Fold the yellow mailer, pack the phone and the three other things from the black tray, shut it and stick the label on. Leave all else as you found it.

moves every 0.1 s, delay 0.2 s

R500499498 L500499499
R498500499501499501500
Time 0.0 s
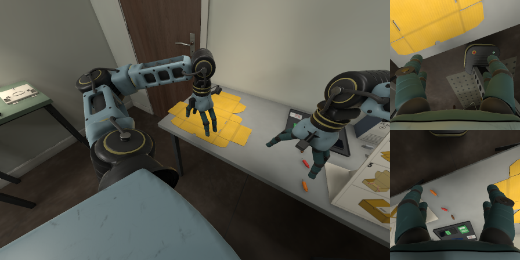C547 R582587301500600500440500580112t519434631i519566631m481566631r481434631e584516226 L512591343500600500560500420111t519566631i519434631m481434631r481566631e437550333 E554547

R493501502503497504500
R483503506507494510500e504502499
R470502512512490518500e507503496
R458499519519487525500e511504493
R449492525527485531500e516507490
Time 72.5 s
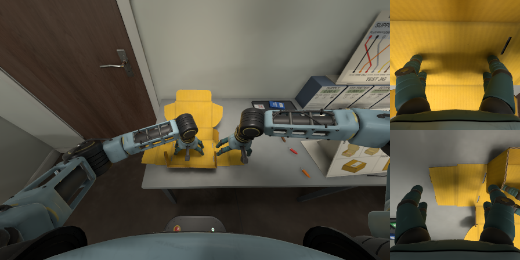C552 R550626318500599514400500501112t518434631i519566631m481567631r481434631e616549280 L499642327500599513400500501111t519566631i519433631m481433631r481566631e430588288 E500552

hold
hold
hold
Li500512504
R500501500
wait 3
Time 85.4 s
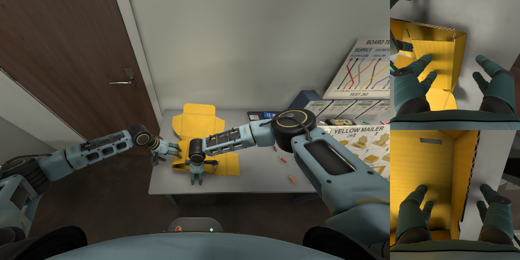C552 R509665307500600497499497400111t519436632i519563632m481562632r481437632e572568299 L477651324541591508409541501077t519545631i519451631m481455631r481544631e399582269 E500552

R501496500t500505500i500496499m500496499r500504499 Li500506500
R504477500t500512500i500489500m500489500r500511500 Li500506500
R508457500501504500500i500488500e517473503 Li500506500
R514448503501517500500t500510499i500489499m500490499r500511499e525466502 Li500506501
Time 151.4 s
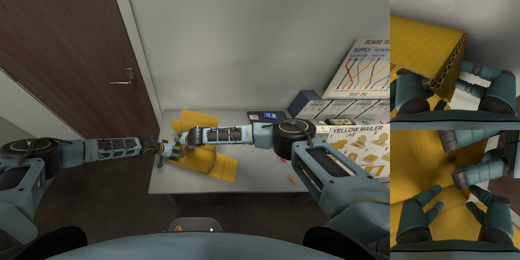C552 R491653346468584544415454525047t519469632i519532631m481531631r481469631e574574298 L479666336545584530411537528007t519513608i519490608m481484609r481507608e406576281 E500552

Ri500469493 Lm500508495
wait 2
R503514498
R503515498
R503516498
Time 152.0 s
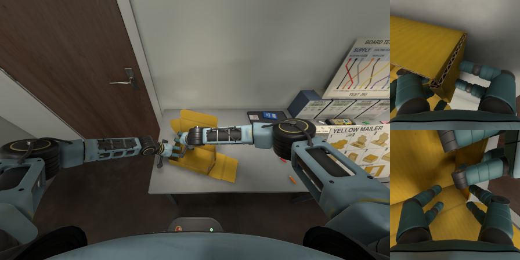C552 R491653346468584544415454525048t519469632i519532631m481531631r481469631e574574298 L479667336545584530411537528006t519513608i519490608m481484609r481507608e406576281 E500552

hold
R504517498i500468492
hold
Ri500467492
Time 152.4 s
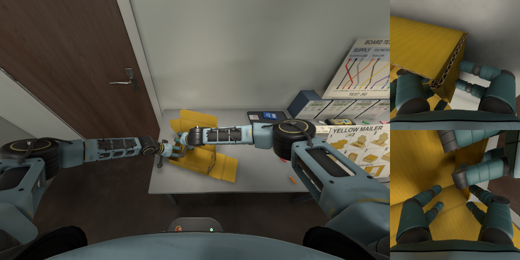C552 R491653346468584544415454525048t519469632i519533631m481531631r481469631e574575298 L479667337545584530411537528006t519513608i519490608m481484609r481507608e406576282 E500552

hold
hold
R503517498
Ri500466491
Ri500465491
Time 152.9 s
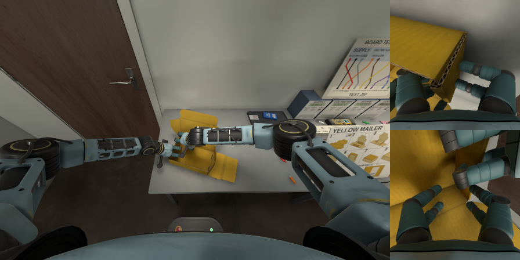C552 R491653346467583544415453525048t519469632i519533631m481531631r481469631e574575298 L479667337545584530411537528006t519513608i519490608m481484609r481507608e406576282 E500552

hold
hold
Ri500464490
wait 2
R503515498
R503512498i500463490
R503510498
R502508498
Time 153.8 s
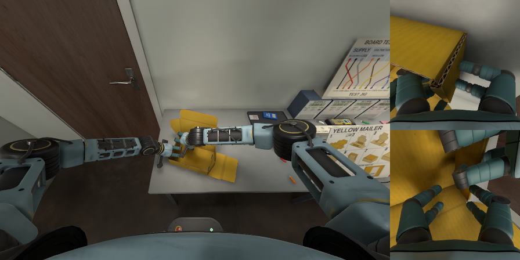C552 R491653346467584544415453525048t519469632i519533631m481531631r481469631e574575298 L479666336545584530411537528006t519513608i519490608m481484609r481507608e406576282 E500552

R503508498 Li500506495
hold
hold
hold
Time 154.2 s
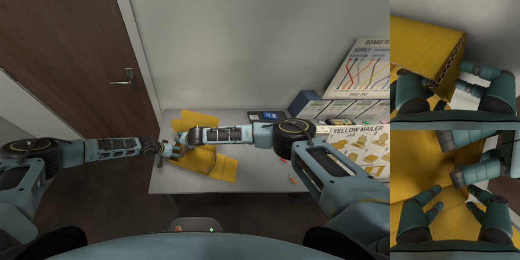C552 R491652345469584544414455526044t519469632i519529631m481531631r481469631e574574297 L479666336545584530411537529006t519513607i519490608m481484609r481507608e406576281 E500552

Ri500468489 L501500500500500500500
Ri500469490
hold
hold
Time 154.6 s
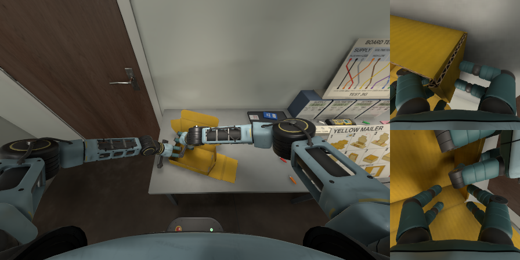C552 R491652345469584544414455526044t519469632i519529631m481531631r481469631e573574298 L479666336544584530411536529006t519513607i519490608m481484609r481507608e406576281 E500552

Ri500470490 L501500500500500500500
hold
Ri500471490
hold
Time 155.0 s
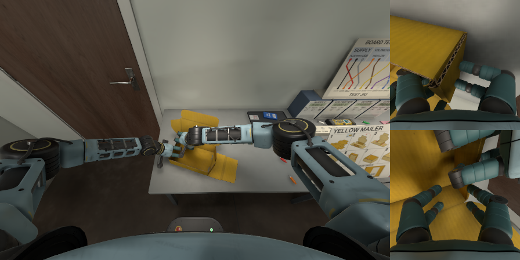C552 R491652345469584544414455526044t519469632i519529631m481531631r481469631e574574298 L479666336544584531411536529006t519513607i519490608m481484609r481507608e406576281 E500552

Lt500498499i500505497m500506496r500495497
Ri500472491 Lt500499500i500501499m500502499r500499499
Lt500501500i500499500m500499500r500501500
Ri500473491 Lt500502500i500498500m500498500r500502500
hold
Ri500473492
Ri500473492
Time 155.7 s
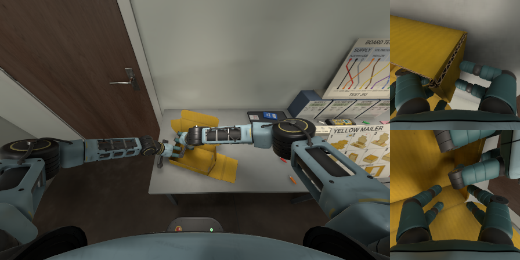C552 R491652345470584544414456526044t519469632i519529631m481531631r481469631e574574297 L479666336544584531411536529010t519515608i519488609m481482610r481508608e406576281 E500552

Ri500474492 Lt500499500
Ri500474493 Li500501499m500501499
Ri500475493
hold
Ri500476494 Li500501499
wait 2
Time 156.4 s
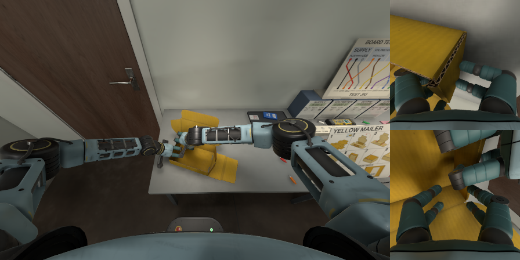C552 R491652345470584544414456525044t519469632i519529631m481531631r481469631e573574297 L479666336544584531411536529010t519514608i519488608m481481609r481509608e406576281 E500552

R504510498i500477494 Lm500502499
R504512498
R504514498i500477495 Li500502499
R504515498i500477495
hold
Ri500477496
R503515499 Lt500499500i500501499
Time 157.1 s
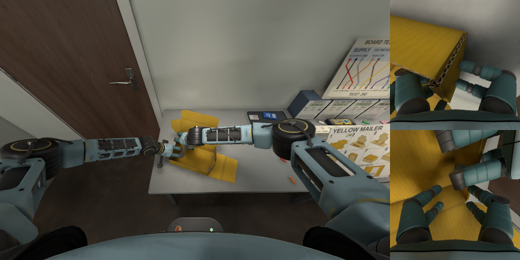C552 R491653346469584544415455525046t519469632i519531630m481531631r481469631e573575298 L479667336544584531411536529009t519514608i519488608m481482609r481509608e406576281 E500552

hold
R503515499
R503516499i500476496 Lt500499499
hold
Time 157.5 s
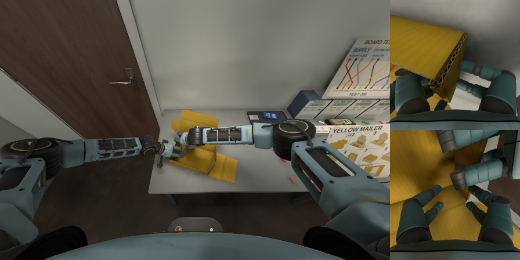C552 R491653346468584544415454525047t519469632i519531631m481531631r481469631e574575298 L479667337544584531411536529009t519514608i519489608m481482609r481509608e406576282 E500552

hold
Li500500499
Ri500474496 Lm500500499
hold
